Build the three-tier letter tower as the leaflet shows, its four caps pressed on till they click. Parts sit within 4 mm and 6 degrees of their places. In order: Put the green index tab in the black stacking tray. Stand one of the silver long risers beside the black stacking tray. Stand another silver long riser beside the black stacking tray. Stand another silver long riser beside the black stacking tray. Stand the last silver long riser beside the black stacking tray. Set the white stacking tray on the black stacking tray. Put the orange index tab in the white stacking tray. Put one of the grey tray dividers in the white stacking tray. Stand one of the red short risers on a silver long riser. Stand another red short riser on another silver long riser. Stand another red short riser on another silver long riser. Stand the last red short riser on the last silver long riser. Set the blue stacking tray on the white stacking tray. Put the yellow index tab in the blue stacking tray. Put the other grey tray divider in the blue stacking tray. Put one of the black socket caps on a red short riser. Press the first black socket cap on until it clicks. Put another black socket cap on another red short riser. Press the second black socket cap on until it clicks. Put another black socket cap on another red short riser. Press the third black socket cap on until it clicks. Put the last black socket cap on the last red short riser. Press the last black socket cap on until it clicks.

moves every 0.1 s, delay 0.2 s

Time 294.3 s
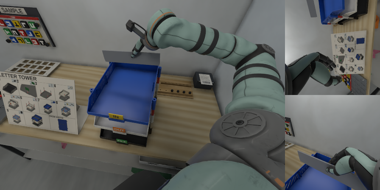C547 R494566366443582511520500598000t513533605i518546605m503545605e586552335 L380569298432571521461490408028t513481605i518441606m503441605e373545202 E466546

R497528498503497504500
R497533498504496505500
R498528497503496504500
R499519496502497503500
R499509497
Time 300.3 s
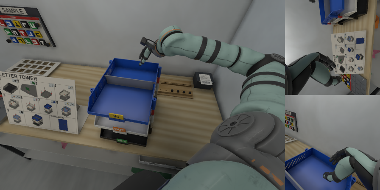C547 R505580383450586505503496600033t512516604i518562605m504562605e595554328 L380569299432571521461490408028t513481605i518441606m503441605e373545202 E466546

R538506532500494488500
R538513530501495488500
R537519528501495488500
R536525525501495488500
R534529522501495488500
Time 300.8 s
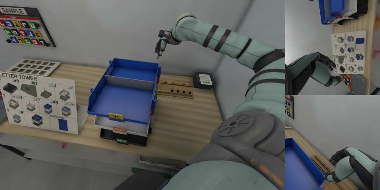C547 R526585401469595500492498600033t512516604i518562605m504562605e596552327 L380569299432571521461490408028t513481605i518441606m503441605e373545202 E466546

R532533518502495488500
R529537515502495489500
R526540512502495488500
R524543509502495488500
R520545504502494489500
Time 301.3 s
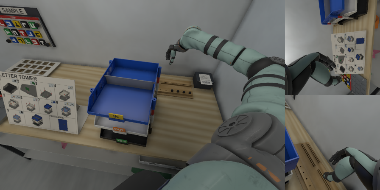C547 R543605411490599500481498598033t512516604i518562605m504562605e595560327 L380569299432571521461490408028t513481605i518441606m503441605e373545202 E466546

R517548501503494488500
R513549498503495488500
R510550494503495489500
R506549491504494489500
R503547489504495489500
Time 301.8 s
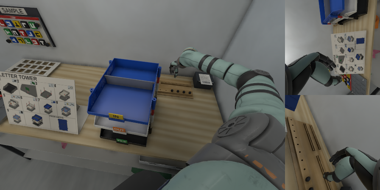C547 R554635412513599504470500595033t512516604i518562605m504562605e592572327 L380569299432571521461489408028t513481605i518441606m503441605e373545202 E466546

R501537489503496492500
R500526491502497494500
R499513494
hold
R500498499
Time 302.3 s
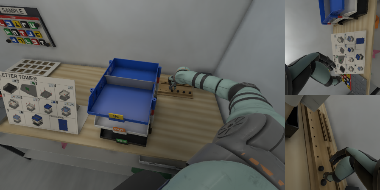C547 R554651408524597509464500593033t512516604i518562605m504562605e590582324 L380569299432571520461489408028t513481605i518441606m503441605e373545202 E466546

hold
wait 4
R501499500
R502501501
R502505501
R502509501
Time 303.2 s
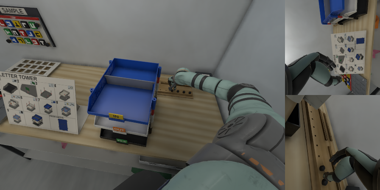C547 R555651409524597509464500593033t512516604i518562605m504562605e589582325 L380569299432571521461490408028t513481605i518441606m503441605e373545202 E466546

R501512501
R500512499500500499500
R500507498
hold
hold
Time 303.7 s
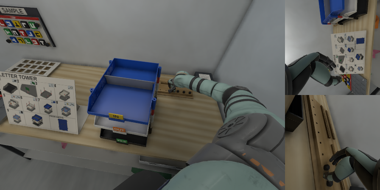C547 R555657410524597509464500593033t512516604i518562605m504562605e587585325 L380569299432571520461489408028t513481605i518441606m503441605e373545202 E466546

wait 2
R499501499t500503500i499497500m500498500
R499503500t500509500i499491500m500492500
R500502499t500504500i500495500m500496500
Rt501506499i500497499
Rt501507499i500496499m500498500
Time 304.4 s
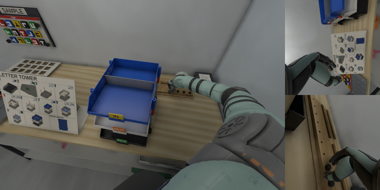C547 R555659410524597509464501593023t512521605i517557606m504558605e586586325 L380569299432571520461489408028t513481605i518441606m503441605e373545202 E466546

R500498499500500501500
Rt500504499
Rt500504499i500497499m500498499
Rt500501500i500498500
Ri500499500
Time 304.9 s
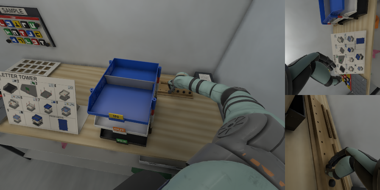C547 R555659410524597509464500593014t513527604i517553605m504555605e586586325 L380569299432571521461489408028t513481605i518441606m503441605e373545202 E466546

hold
Rt500502500i500499500
Rm500500501
hold
Ri500498499m500499500
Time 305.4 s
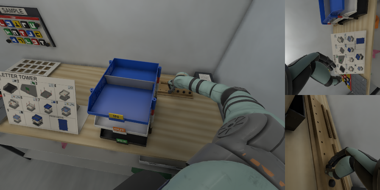C547 R555659410524597509464500593013t513527604i518553605m504554605e586586325 L380569299432571521461490408028t513481605i518441606m503441605e373545202 E466546

R500495499t500503499
R500491499
R500487499t501503499i500498500m500499500
R500484499
R498478498500498500500i500497500
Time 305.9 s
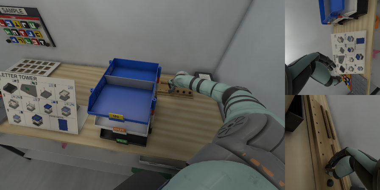C547 R555656410524597509464500593012t513528604i518553605m504553605e587585325 L380569299432571520461489408028t513481605i518441606m503441605e373545202 E466546

R494473498500497500500
R489463498500495500500
R485454497500493500500t501503499i500496499m500499500
R483451496500493500500t501504499
R481450496500493500500t501505499
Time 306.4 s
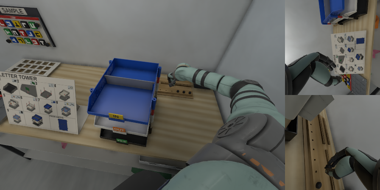C547 R551639409523597511457500590012t513528604i518552605m504553605e592575326 L380569299432571520461489408028t513481605i518441606m503441605e373545202 E466546

R480450497499492500500i499496499
R479451497499492500500m500499500
R477451496500492500500i499495499
R476452496500492500500t501505499
R474454496500492501500i500495498m500498499
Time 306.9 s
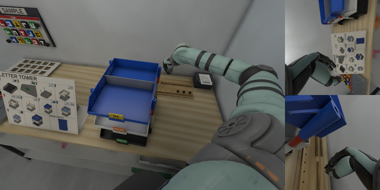C547 R539613408522597514445500583011t513528604i517552606m504552605e593563328 L380569299432571520461489408028t513481605i518441606m503441605e373545202 E466546

R472454496500492501500
R470456495499492500500
R468458495500493500500
R466461495500493500500
R463464494500492500500
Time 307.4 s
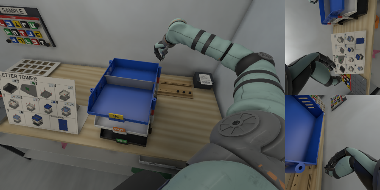C547 R524589406519597517433500574011t513528604i518551605m504551605e586557334 L380569299432571520461489408028t513481605i518441606m503441605e373545202 E466546

R460467494500492500500
R457471494500493501500
R454478494500493501500
R452485493500492500500t501507498m500500501
R451494493501492500500
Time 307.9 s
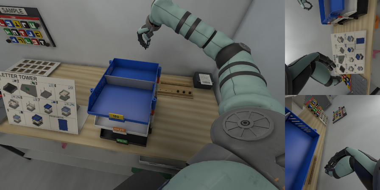C547 R501574403516597519423500564011t513528604i518551605m504551604e569554342 L380569298432571520461489408028t513481605i518441606m503441605e373545202 E466546

R450501493501492500500
R452510493501492500500
R454517493501492501500
R458524494500493501500
R463528495500493501500
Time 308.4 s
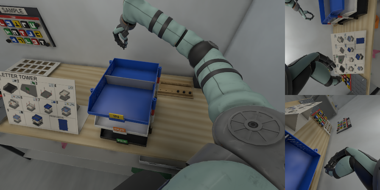C547 R474577400514597522414501551010t513529604i518552605m504552606e549556345 L381569298432571520461489408028t513481605i518441606m503441605e374545202 E466546

R472525495501494501500
R482519496501496500500m500499499
R492510498
hold
hold
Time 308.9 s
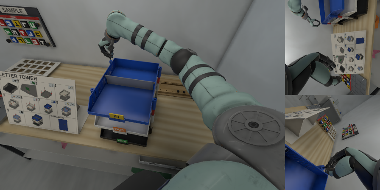C547 R460588399512597523410501544010t513529604i518552605m504552605e538562344 L381569298432571521461490408028t513481605i518441606m503441605e374544201 E466546

hold
hold
hold
R501499499501500501500
R502500499502500502500
R502500500503500502500
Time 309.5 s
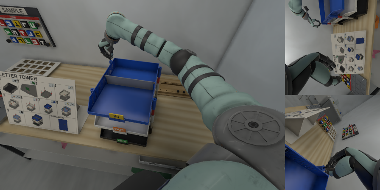C547 R460588399511597524410500544010t513529604i518552605m504552605e539562344 L381569298432571521461490408028t513481605i518441606m503441605e374545202 E466546

R503501500503500501500
R502502499502500501500
R502502500502500500500
hold
hold
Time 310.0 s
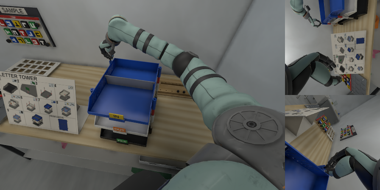C547 R460590399509596528410496544010t513529604i518552605m504552605e541564344 L381569298432571521461490408028t513481605i518441606m503441605e374545202 E466546

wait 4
R500498498
hold
R500499500
R500500501
R501501501
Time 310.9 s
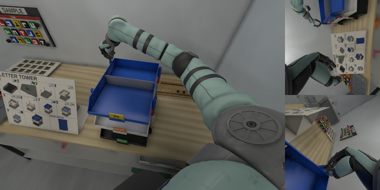C547 R460590399510595528410496543010t513529604i518552605m504552605e541564344 L381569298432571521461490408028t513481605i518441606m503441605e374545202 E466546

R501501500
R501502499501500501500
R501502498502500502500
R502502498503500502500
R502502498503500501500
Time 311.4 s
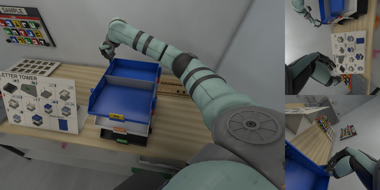C547 R460592400508595529410494543010t513529604i518552605m504552605e541565344 L381569298432571521461490408028t513481605i518441606m503441605e374545202 E466546

hold
hold
hold
R500499499t500503499i500497499
R501500499t500501500i500500501m500499500
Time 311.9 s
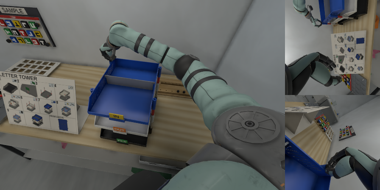C547 R460593399508594532410493543010t513529604i518552605m504552605e543567344 L381569298432571521461490408028t513481605i518441606m503441605e374545202 E466546

R501500499t500499500i500501500m500501500
Rt500498500i500502500m500502500
R500495499t500498500i500502499m500503500
R499490500t500497500i500503500m500504500
R497488501t500491500i500508500m500508500
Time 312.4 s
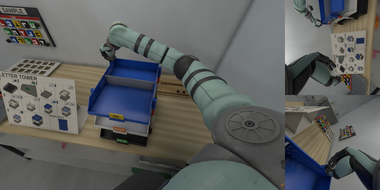C547 R460592399508594532410493543015t513526604i518554605m504554605e542566344 L381569298432571521461490408028t513481605i518441606m503441605e374545202 E466546

R494489502t500491500m500507500
R492493504
R490496504
R493500503
R497502502
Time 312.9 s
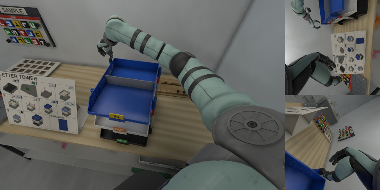C547 R456589402508595532410493543032t513517604i518562605m503562605e537564344 L381569298432571521461490408028t513481605i518441606m503441605e374545202 E466546

R500503500
R501503499
R502503499
R502504501
R501505502
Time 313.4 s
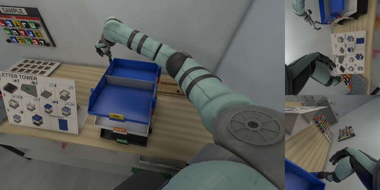C547 R455590402508594532410493543031t512518604i518562605m503562605e535564344 L381569298432571521461490408028t513481605i518441606m503441605e374545202 E466546

Rt502498501
hold
R502504501
Rt503499501
R503503501
R502502500t504499501
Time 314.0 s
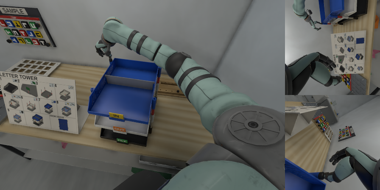C547 R455590403508594532410493543032t511517604i518562605m503562605e535564344 L380569299432571521461490408028t513481605i518441606m503441605e374545203 E466546

R502502500
R502501500t504498500
hold
hold
R502500499
R502500499500500501500
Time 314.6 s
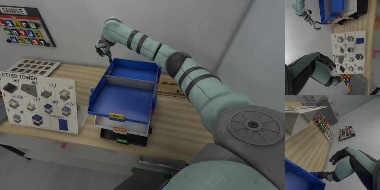C547 R455590402508594532410493543032t512517604i518562605m503562605e535564344 L380569299432571521461490408028t513481605i518441606m503441605e374545202 E466546

Rt503498500
R501499499
hold
R501498498
hold
R502496499
R502494500t499500500
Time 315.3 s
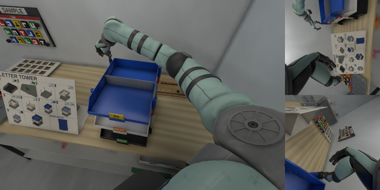C547 R455590402507595532410493543033t515516604i518562605m503562605e536564343 L381569298432571521461490408028t513481605i518441606m503441605e374545202 E466546

R501493500t498501500
R501494499
R501496499t498501500
R501497499
hold
